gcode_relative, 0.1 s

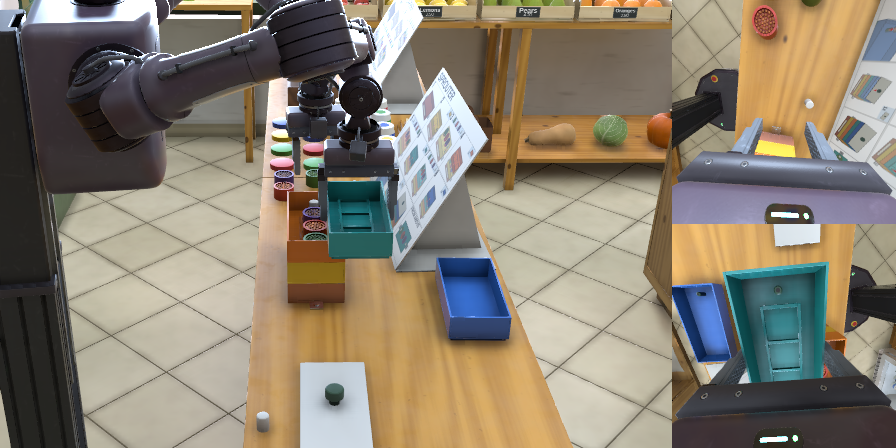R 443 -102 184, 0 -1 -100, -99 15 0, 99. L 428 209 134, 0 -1 -100, 100 -3 0, 60. Base. Camera 137 -1403 840, 18 87 -45, 98 -20 2

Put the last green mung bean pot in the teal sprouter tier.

T1 G91 G1 X-3.4 Y20.7 Z0.2 A0.0 B0.0 C0.0 S87.9
T2 G91 G1 X4.8 Y24.0 Z-5.5 A0.2 B0.0 C0.6 S60.4
